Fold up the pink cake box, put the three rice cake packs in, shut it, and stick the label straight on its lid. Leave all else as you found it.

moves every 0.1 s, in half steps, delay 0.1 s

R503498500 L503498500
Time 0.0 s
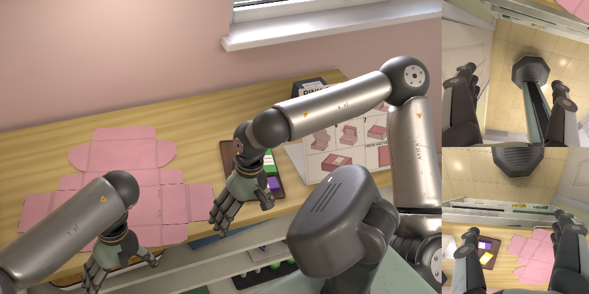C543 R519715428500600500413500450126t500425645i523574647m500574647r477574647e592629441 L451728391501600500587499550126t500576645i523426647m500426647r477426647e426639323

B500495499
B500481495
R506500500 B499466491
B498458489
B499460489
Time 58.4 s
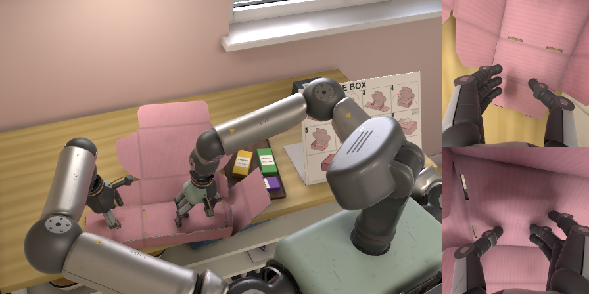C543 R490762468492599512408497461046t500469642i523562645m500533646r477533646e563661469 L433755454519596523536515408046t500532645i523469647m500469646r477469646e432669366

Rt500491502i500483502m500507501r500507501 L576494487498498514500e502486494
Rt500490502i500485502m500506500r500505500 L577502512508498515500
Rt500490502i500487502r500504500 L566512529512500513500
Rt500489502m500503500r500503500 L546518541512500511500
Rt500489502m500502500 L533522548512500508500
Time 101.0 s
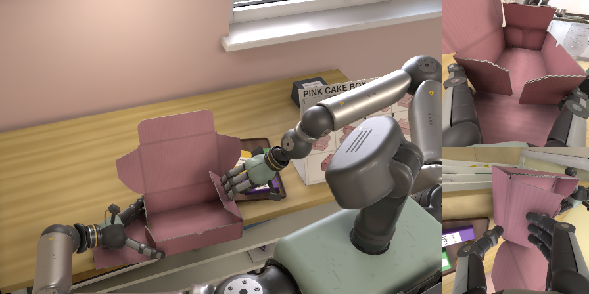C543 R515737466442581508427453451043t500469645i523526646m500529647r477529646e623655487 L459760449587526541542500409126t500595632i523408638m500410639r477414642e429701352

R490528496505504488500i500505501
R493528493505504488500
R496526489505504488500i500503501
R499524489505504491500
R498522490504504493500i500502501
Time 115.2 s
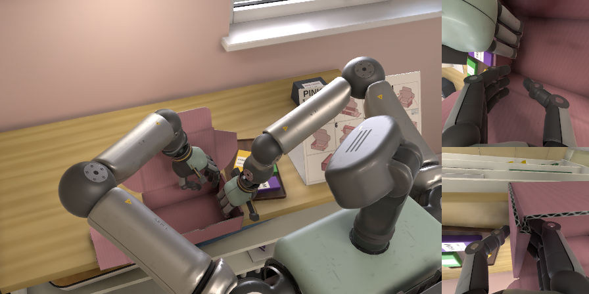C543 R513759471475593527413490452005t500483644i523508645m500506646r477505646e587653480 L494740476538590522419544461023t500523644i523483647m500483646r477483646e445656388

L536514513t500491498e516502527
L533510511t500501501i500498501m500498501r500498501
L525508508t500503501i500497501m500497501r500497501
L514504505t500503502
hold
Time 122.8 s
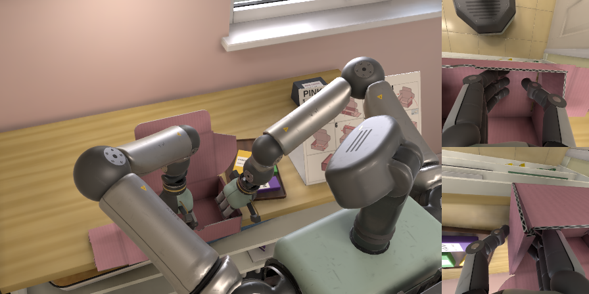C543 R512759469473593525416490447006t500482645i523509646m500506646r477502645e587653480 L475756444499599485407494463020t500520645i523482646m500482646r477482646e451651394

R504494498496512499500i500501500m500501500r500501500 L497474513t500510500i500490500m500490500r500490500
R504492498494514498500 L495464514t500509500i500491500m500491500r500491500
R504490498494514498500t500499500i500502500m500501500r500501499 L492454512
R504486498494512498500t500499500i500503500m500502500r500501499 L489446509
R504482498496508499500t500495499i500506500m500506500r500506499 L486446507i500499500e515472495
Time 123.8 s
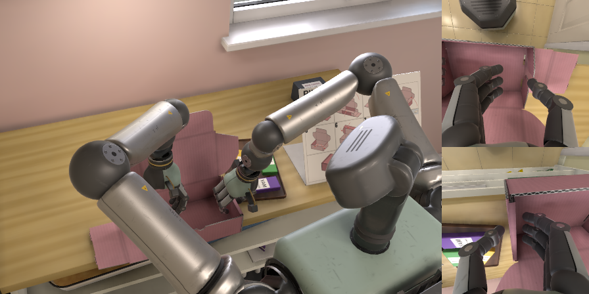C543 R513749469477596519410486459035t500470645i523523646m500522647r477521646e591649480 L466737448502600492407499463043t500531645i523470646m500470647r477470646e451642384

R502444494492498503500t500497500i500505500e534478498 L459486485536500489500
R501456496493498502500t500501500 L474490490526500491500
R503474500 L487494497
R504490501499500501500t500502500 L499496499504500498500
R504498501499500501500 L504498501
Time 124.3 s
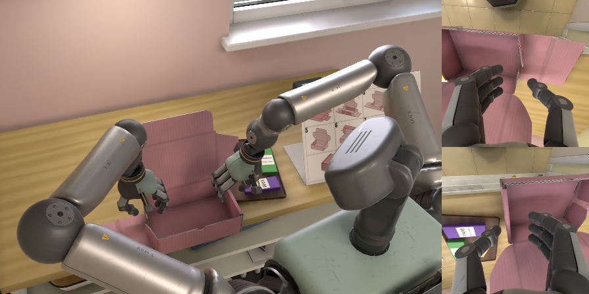C543 R513736467474596511411480459048t500465645i523531647m500531647r477531646e600644480 L457734446511598519408517465043t500531645i523470646m500470647r477470646e438649360

hold
hold
R501498499
R503498500
R504498504 B499500501
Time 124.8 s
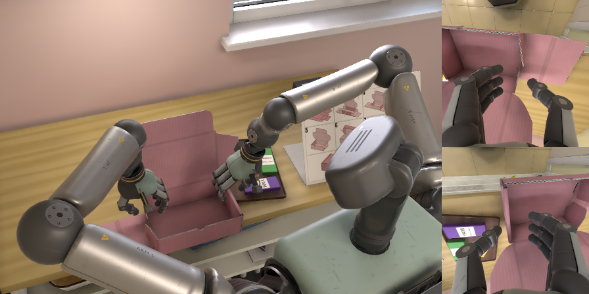C543 R513736468473596511411480459047t500466645i523531647m500531647r477531646e600645480 L457734446512597520408518466043t500531645i523470646m500470647r477470646e438649360

R508500509500502500500 B497501503
R511500515 B495502506
R513498519501504501500 B493503508
R513496525501504501500 B491503511
R516498530500504500500 B489503513
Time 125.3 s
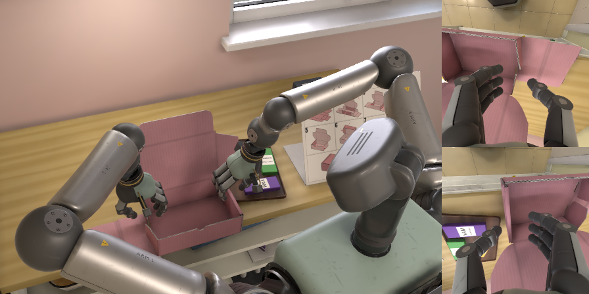C543 R513736468473596511411480459047t500466645i523531647m500531647r477531646e601645479 L456734442511597520408518464043t500531645i523470646m500470647r477470646e438649355

R518498534500506500500 B488504514
R520498541500508500500 B487505515
R521498543500506500500 B486505516
R521498543500506500500e523502504 B486504516
R523498544500506500500 B485504517
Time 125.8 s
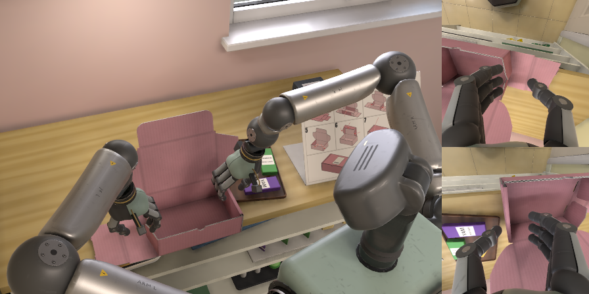C543 R513736468473596511411480459047t500466645i523531647m500531647r477531646e602647476 L453734429510597520411518459043t500531645i523470646m500470647r477470646e440649341

R523498544500508500500 B485505518
R521498543501508501500 B486505517
R520500541501506501500 B487505516
R518500540500506500500 B487504515
R516498536 B488504514
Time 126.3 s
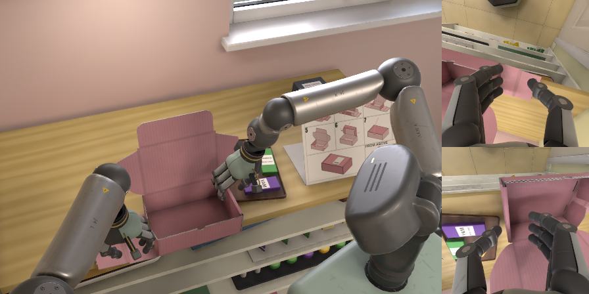C543 R513736468473596511411479459047t500466645i523531647m500531647r477531646e603648471 L451734412509597521413518453043t500531645i523470646m500470647r477470646e444649324

R518498532500504500500 B489503512
R516498525501504499500 B491503510
R511500521501504499500 B493502508
R507500514 B495502506
R503500508 B498501503
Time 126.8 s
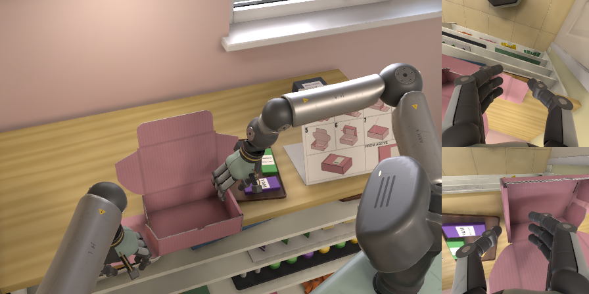C543 R513736468474596511411480459047t500466645i523531647m500531647r477531646e603649468 L450733401508597521415518450043t500531645i523470646m500470647r477470646e447649313

R503498503
hold
hold
R504498498
hold
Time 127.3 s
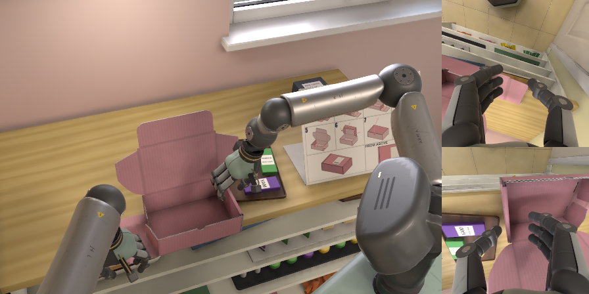C543 R513736468474596511411480458047t500466645i523531647m500531647r477531646e603649468 L450734401508597521416518449043t500531645i523470646m500470647r477470646e447649312

hold
hold
R483500498500502494500 L499504501504502501500
R460500497501504487500 L497512503507504504500e490524494
R436502494502504483500 L489524504512506505500e484538485
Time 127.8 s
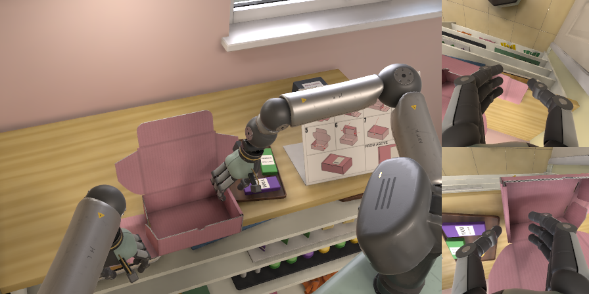C543 R512736468475596511411481459047t500466645i523531647m500531647r477531646e601649467 L450734401507597522415518450043t500531645i523470646m500470647r477470646e447650311

R424504492502504480500 L482534505517508505500e483542477
R433506491502506480500 L481542507523510507500
R453510493502504486500 L481546510525512508500
R477522496 L482548511526512510500
R497540500 L482548514528512511500
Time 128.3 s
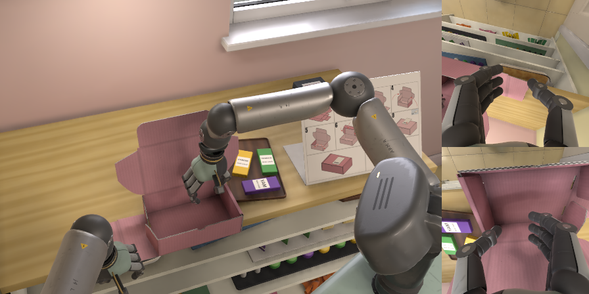C543 R495738466493599512407497463047t500466645i523531647m500531647r477531646e573649456 L445744403505592538411521460043t500531645i523470646m500470647r477470646e443661303

R504560501 L482548514526512510500e492562464
R504572501 L482544511523512510500e494560471
R501570499500500500500 L483538507520508507500e498540475
R503558497 L488528505516506506500e500526482
R505544497 L495514503510504504500
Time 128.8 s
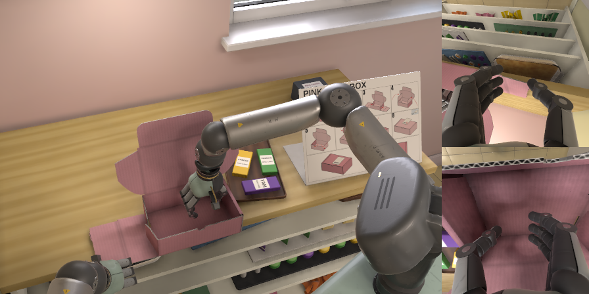C543 R494755466493599512407498463047t500466645i523531647m500531647r477531646e569658458 L440757407502582557405520474043t500531645i523470646m500470647r477470646e441675294

R508536497 L500504503
R505524497
R507520498
R507520498
Ri500501502
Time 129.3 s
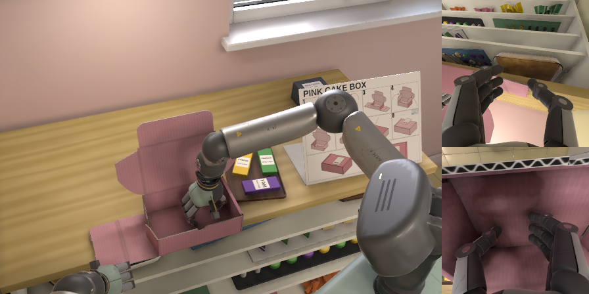C543 R494761466492599512407497463047t500467645i523530645m500531647r477531646e569662460 L439758407502579561405520477043t500531645i523470646m500470647r477470646e441677293

Ri500502502
hold
Ri500502503
Rt500501500
Ri500503503
L503498503
Rt500501501
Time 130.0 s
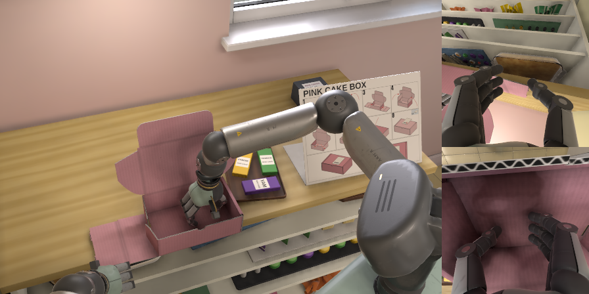C543 R494761466492599511407496463047t500467645i523530646m500531647r477531646e569663460 L439759407502580561405520477043t500531645i523470646m500470647r477470646e441677293

hold
Ri500504503 L501498501
Ri500504503
Rt500501500 L503512503506502502500
L506536502514502505500e500536484
Ri500505503 L510562504523500510500e501554477
L512578505532500512500
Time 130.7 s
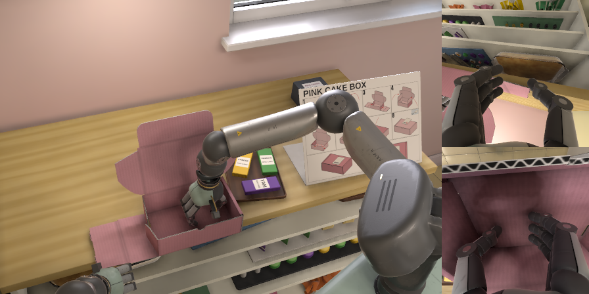C543 R494761466492599511407496463046t500467645i523530646m500531647r477531646e569662460 L439762408501577564404519479043t500531645i523470646m500470647r477470646e441681291

L512576508528500511500
L507554514517500507500e499544507
Ri500506503 L501534533510500504500
L492520554
L487508557
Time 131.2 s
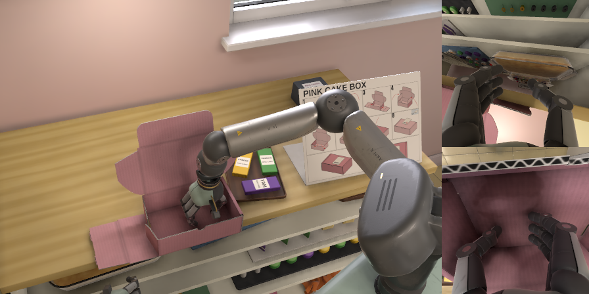C543 R494761466491599511407496463046t500467645i523530646m500531647r477531646e569662460 L441778412496563578403516482043t500531645i523470646m500470647r477470646e441693292

L488500543
Ri500507503 L492490525
L494478513
L496468507501502499500
L498462506502508494500
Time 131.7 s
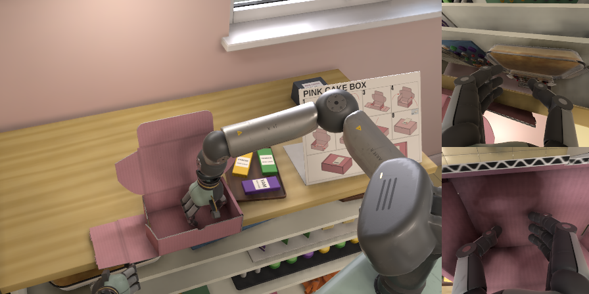C543 R494761466491599511407496463046t500467645i523530646m500531647r477531646e569662460 L437777422495562578403516482043t500531645i523470646m500470647r477470646e439694301

Ri500508503 L499458507504514490500
L501452508506520484500
Rt500501499 L501446508504524477500
L508444509501526474500e497476516
L513440512497526473500
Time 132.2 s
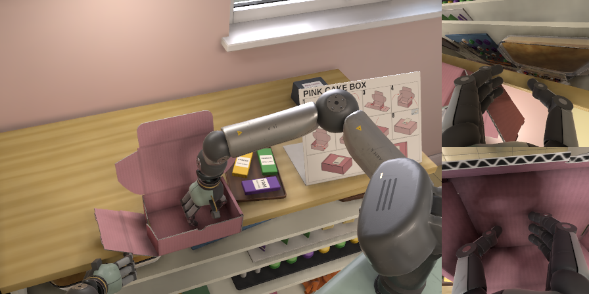C543 R494761466491599511407496463046t500467645i523530646m500531647r477531646e569662460 L438766424514559580404527497043t500531645i523470646m500470647r477471646e439690299

Rt500499500i500509503 L518436516490522472500
L524428521483516474500r500499501
Ri500510503 L530418527476512476500
L532422533472506480500
L531438541470502489500
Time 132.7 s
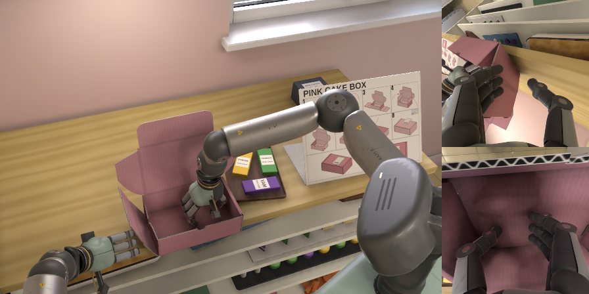C543 R494761466491599510407495463046t500468644i523530646m500531647r477531646e569662460 L443748428542560568414550509043t500531645i523470646m500470647r477471647e438682309

L527458548469498496500r500498500
Rt500499501i500511503 L522470557466492502500
L523480552469492505500
L528490538479494506500r500500499e523464571
L533498524486496507500
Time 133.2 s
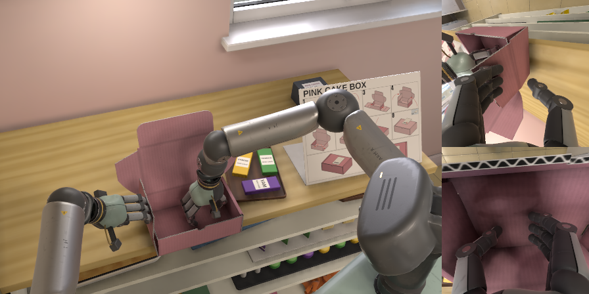C543 R494761466491599510407495463046t500468645i523531646m500531647r477531646e569662460 L450737441543575550416554491043t500531645i523471646m500470647r477470647e442669331

L535504515493496507500r500501500
Rt500498501 L532510512499496507500
L526514510499498507500i500496501
Ri500511503 L522520509498498509500i500495502
Rt500498500 L519528506496496510500i500494502
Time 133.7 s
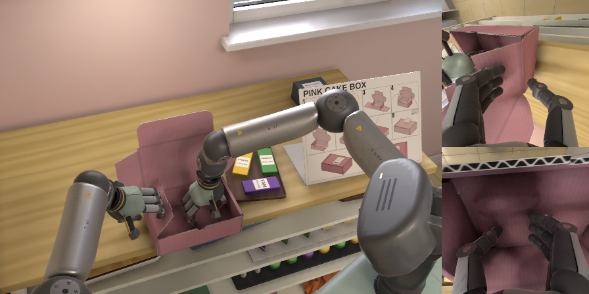C543 R494761466491599511407496463046t500468645i523531646m500531647r477531646e569662460 L457738445537581546414548485043t500531645i523474645m500470647r477470647e444666337

Rt500497500i500512504 L514532502495494512500i500494502
L514532499495494514500i500494502
L514530496495496512500i500495501
L514528496496496510500
Rt500501500i500512503 L510522498498498509500
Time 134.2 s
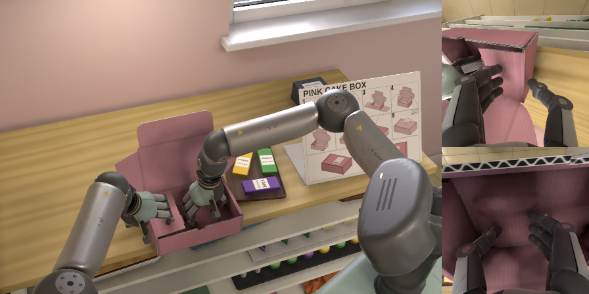C543 R494761466491599511407496463047t500466645i523531647m500531647r477531646e569662460 L461745445526586544410538479043t500531645i523468647m500470647r477471647e445666340

L506514500498498506500i500500499
L503508500i500502500
hold
Li500503500
Ri500512502 Li500503500
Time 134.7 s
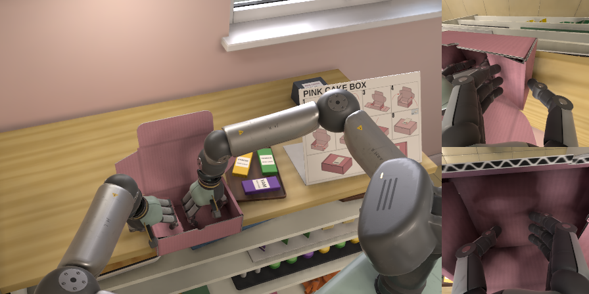C543 R494761466491599510407495463047t500466645i523531647m500531647r477531646e569662460 L463749445522588543409534477043t500531645i523467647m500470647r477471647e445666341

Rt500502500 Li500504499
Lt500495500i500511499m500505500r500505500
L500500500t500492499i500513499
Lt500487498
Lt500485497
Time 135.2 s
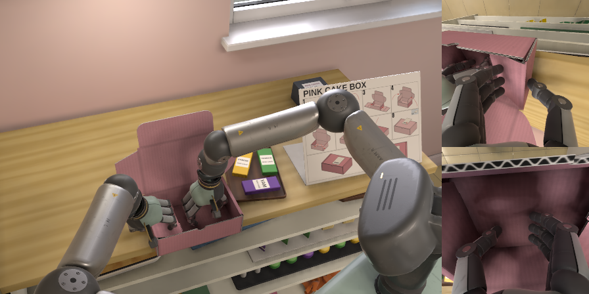C543 R494761466491599511407496463047t500467645i523532646m500531647r477531646e569662460 L462748445522588543409534477038t500529645i523472647m500474647r477474647e445666341

Ri500511503 Lt500483496
Lt500483496
Ri500511503 Lt500484495
Rt500502499
hold
